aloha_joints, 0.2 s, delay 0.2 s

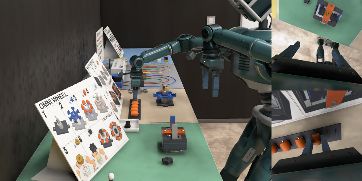R joints 87 53 -103 72 92 -72 27, 544 -393 876, 5 -1 -100, -15 -99 0, 26. L joints 115 67 -93 126 -70 100 -119, 339 259 1088, 0 0 -100, 0 -100 0, 110. Torso joints 403. Base. Camera 778 1640 1454, -11 -96 -25, -99 12 -2
[2.005, 1.167, -1.623, 2.197, -1.226, 1.748, -2.083, 1.00, 1.512, 0.924, -1.792, 1.249, 1.600, -1.259, 0.476, 0.24, 0.403, 0.000, 0.000, 0.000]

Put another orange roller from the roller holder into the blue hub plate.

[1.999, 1.170, -1.627, 2.204, -1.234, 1.741, -2.081, 1.00, 1.637, 1.080, -1.773, 1.494, 1.591, -1.400, 0.770, 0.17, 0.407, 0.000, 0.000, 0.000]
